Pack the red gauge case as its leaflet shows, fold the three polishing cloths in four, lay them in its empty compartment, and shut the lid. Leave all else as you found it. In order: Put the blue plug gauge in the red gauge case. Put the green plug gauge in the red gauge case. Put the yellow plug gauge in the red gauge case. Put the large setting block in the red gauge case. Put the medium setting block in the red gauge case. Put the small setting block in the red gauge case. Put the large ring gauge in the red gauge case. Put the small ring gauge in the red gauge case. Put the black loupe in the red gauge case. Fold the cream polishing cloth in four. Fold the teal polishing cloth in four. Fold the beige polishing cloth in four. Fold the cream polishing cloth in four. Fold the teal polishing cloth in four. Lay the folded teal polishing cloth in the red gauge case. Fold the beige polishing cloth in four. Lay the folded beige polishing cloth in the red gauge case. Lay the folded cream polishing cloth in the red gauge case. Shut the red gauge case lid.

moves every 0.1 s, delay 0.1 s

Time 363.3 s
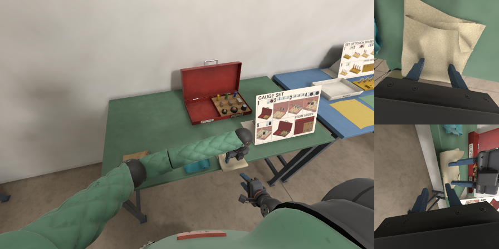C549 R567695329480557579486418556042e576652159 L560698355500600500597500525059e442649314 E486549

R499500499 L495479501500501501500
R499500499 L492476502500503501500
R498500500 L487474502500505500500e489489511
R498501501 L479475502500508500500e480488512
R498501502 L472478503500511500500e474488511
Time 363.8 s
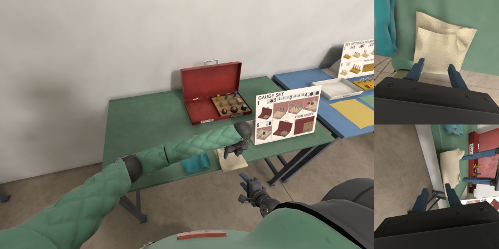C549 R567696329480557579486418556042e575653160 L555686357500600500598500518059e435644319 E486549

R498500504 L466482503500513500500e468488509
R497500505 L462483503500515500500
R497501505 L460484502500517500500
R498501504 L460485502500518500500
R498501504 L462487501500517501500
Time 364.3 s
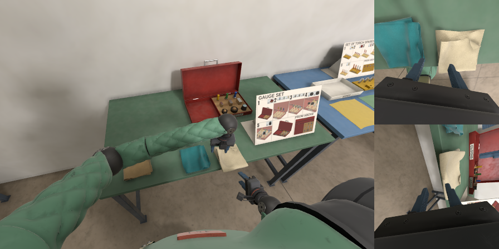C549 R566697332480557579486418556042e575655162 L535677359500600501599500489059e416637322 E486549

R498501505 L465490500499517501500
R498500507 L468493499499517500500
R497500507 L471495498500517500500e471485502
R497500507 L472496497500517500500e472485502
R497499507 L472496497500517500500e472486500
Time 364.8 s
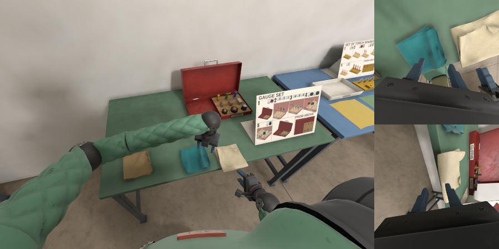C549 R565698336480557579486418556042e573658166 L518674359500600500591501458059e399630323 E486549

R497499507 L473498496500516500500
R497499507 L472497497500517500500
R497499507 L473497497500517500500
R498499507 L474498497500517501500
R498499507 L475498495499517501500
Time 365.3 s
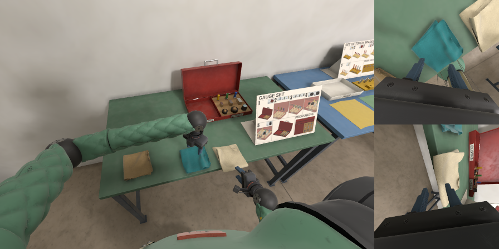C549 R564698340480557579486418556042e572662171 L504673357499600501573501432059e385623321 E486549

R497499507 L477498495499517500500
R497499507e499507510 L479498495500517500500
R497499507 L480498494500517500500
R498499507 L481498494500516500500
R498499507 L481499494500516500500
